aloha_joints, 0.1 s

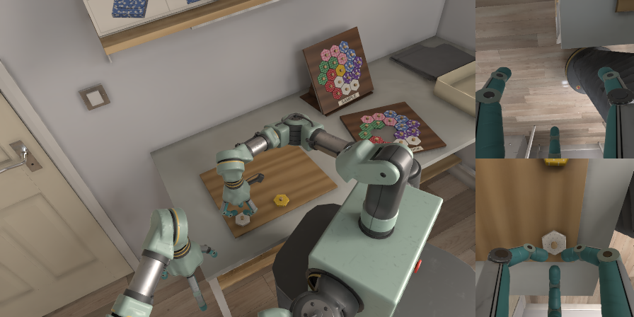R joints 82 18 -78 104 -140 126 95, 453 -32 860, 0 0 -100, -57 82 0, 23, tips 0 -20 132, 17 10 132, -17 9 132. L joints 96 56 -75 127 -122 131 -64, 375 254 958, 0 0 -100, 0 -100 0, 142, tips 0 82 147, 71 -41 147, -71 -41 147. Torso joints 265. Base. Camera -57 435 1781, 51 -50 -70, -78 -61 -14
[1.678, 0.972, -1.304, 2.219, -2.132, 2.280, -1.111, 1.00, 0.000, 0.082, 0.147, 0.071, -0.041, 0.147, -0.071, -0.041, 0.147, 1.434, 0.316, -1.361, 1.817, -2.437, 2.201, 1.659, 0.16, 0.000, -0.020, 0.132, 0.017, 0.010, 0.132, -0.017, 0.009, 0.132, 0.265, 0.000, 0.000, 0.000]

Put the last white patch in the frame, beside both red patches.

[1.678, 0.972, -1.304, 2.219, -2.132, 2.280, -1.111, 1.00, 0.000, 0.082, 0.147, 0.071, -0.041, 0.147, -0.071, -0.041, 0.147, 1.426, 0.317, -1.368, 1.816, -2.440, 2.190, 1.647, 0.16, 0.000, -0.020, 0.132, 0.017, 0.009, 0.132, -0.016, 0.009, 0.132, 0.265, 0.000, 0.000, 0.000]
